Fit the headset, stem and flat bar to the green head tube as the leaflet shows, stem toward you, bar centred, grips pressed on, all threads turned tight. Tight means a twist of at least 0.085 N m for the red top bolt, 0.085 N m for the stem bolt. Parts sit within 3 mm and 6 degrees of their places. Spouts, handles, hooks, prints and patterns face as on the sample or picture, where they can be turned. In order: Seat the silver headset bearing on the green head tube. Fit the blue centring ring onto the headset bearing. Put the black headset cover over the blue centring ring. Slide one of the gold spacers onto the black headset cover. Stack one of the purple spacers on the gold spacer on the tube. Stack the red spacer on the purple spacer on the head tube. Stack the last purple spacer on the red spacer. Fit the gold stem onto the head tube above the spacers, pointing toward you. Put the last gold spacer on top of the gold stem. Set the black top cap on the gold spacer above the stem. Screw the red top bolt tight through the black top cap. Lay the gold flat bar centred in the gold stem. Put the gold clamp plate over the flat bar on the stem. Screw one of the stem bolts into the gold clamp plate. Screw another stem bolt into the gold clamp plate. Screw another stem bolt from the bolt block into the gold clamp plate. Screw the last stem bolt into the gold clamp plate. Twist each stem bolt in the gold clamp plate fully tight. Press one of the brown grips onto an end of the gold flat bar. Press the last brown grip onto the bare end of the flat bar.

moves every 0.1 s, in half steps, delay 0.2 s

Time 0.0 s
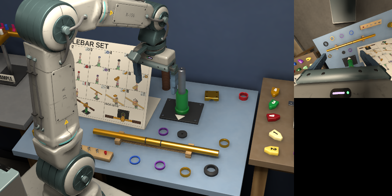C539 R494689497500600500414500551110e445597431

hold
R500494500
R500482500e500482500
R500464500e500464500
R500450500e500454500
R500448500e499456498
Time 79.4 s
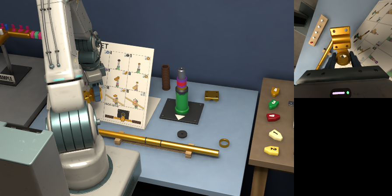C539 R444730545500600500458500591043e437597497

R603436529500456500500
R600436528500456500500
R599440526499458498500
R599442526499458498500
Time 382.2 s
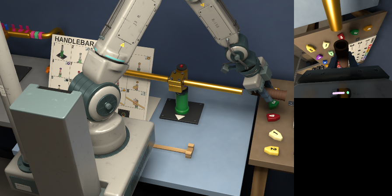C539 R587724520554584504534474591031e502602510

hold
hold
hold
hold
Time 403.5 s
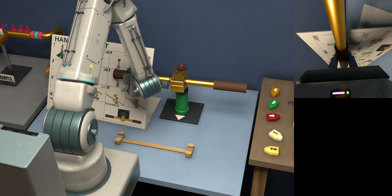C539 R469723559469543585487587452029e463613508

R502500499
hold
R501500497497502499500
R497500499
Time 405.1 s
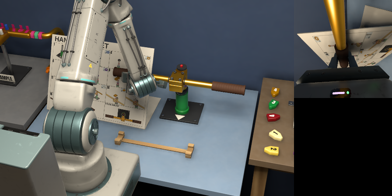C539 R468723562474543587485587453029e460612509

R499500498
hold
hold
R499500498497500499523
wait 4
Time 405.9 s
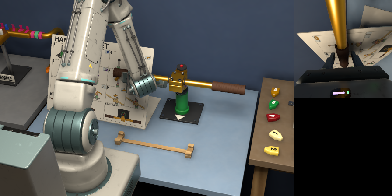C539 R468723561474543586486587452052e460612508

hold
R505492483
R512482466
R518466454499496496500
R521456452493488492500
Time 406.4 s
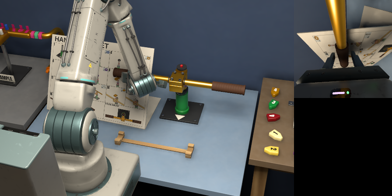C539 R469722560474544586485586452052e460611508

R526448459484474478500
R531446468475460466500
R536450475472454457500e465438423
R537456479473454452500e461452437
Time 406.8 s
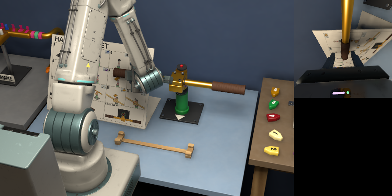C539 R473714551470550581496584446052e460602497

R538458482476456449500
R541458484479460446500
R544458487485462444500
R543458489488462443500
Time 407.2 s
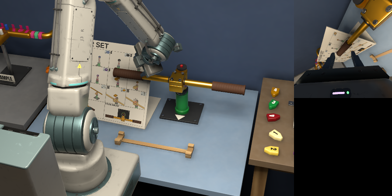C539 R480704547468574559541567438052e453591483

R546458492493464439500
R548458492500466439500
R549460494507470440500
R545468497512474443500
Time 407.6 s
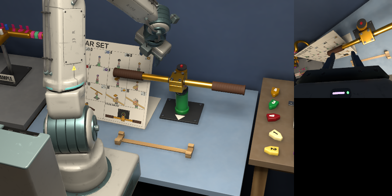C539 R491694544492588546582532452052e447584469

R536488500512480456500
R525506500511488471500
R515512499505494485500
hold
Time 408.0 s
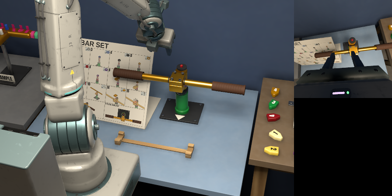C539 R499689544513584552595505468052e447582462

hold
hold
hold
hold
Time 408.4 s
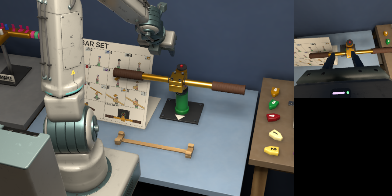C539 R501690544517582555596500471052e448582462

hold
hold
hold
hold
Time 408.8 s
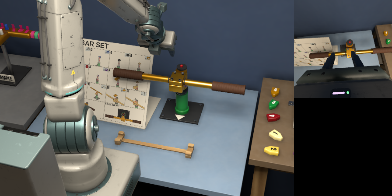C539 R501690544517582555596500471052e448582462

hold
hold
hold
hold
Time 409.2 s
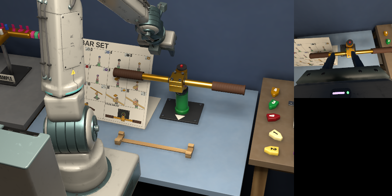C539 R501690544517582555596500471052e448582462

done
